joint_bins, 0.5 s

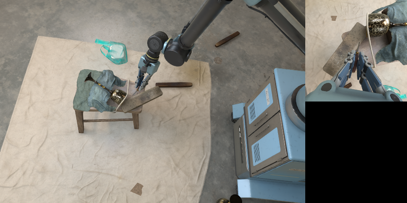R joints 24 66 164 25 86 97, 927 -180 361, 22 36 -91, 85 -52 0, 12. Camera 899 480 1436, -3 -47 -88, -99 -9 8

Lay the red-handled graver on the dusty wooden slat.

119 127 133 128 133 115 16
